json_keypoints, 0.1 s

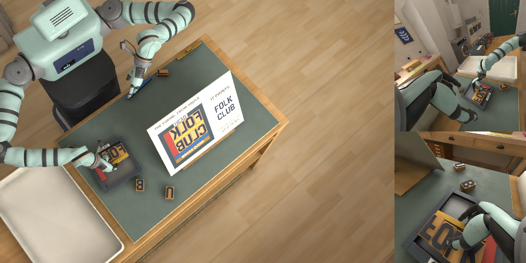R 512 -125 48, -32 54 -78, 92 -3 -40, 28, tips 13 11 105, 13 67 106, 6 36 62. L 419 61 363, -24 -35 -90, -82 58 0, 42, tips 13 -2 104, 13 -76 106, 5 -37 62. Base. Camera 1060 -242 1814, -23 25 -94, 64 77 6
{"right": {"points": [550.2, -189.8, 141.5, 489.6, -124.4, 57.7, 533.5, -125.8, 38.5], "thumb": [12.9, 11.2, 104.5], "index": [12.6, 67.2, 105.8], "middle": [5.6, 36.2, 62.5]}, "left": {"points": [448.2, 103.3, 471.2, 393.7, 79.2, 362.6, 444.0, 43.7, 362.7], "thumb": [12.8, -2.3, 104.4], "index": [12.9, -76.5, 105.6], "middle": [5.3, -36.5, 62.2]}, "base": [0.0, 0.0, 0.000]}

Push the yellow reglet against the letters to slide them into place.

{"right": {"points": [538.5, -187.8, 140.9, 477.6, -122.5, 57.3, 521.6, -123.9, 37.9], "thumb": [13.0, 11.5, 104.5], "middle": [5.7, 36.3, 62.6]}, "left": {"points": [448.7, 103.4, 471.0, 394.2, 79.5, 362.3, 444.5, 43.9, 362.4], "thumb": [12.8, -2.1, 104.4], "index": [12.9, -76.2, 105.5]}}
